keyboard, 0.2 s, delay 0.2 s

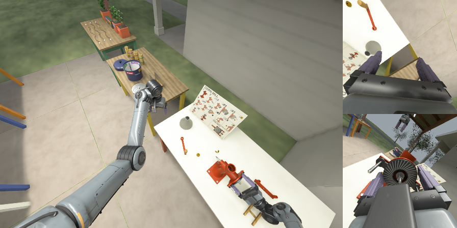R 398 798 24, -66 -7 75, 53 -75 39, 94. L -87 636 422, 0 100 0, -98 0 22, 94. Base. Camera 990, 0 85 53, 100 0 0

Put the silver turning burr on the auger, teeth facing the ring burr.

R> d3 s4
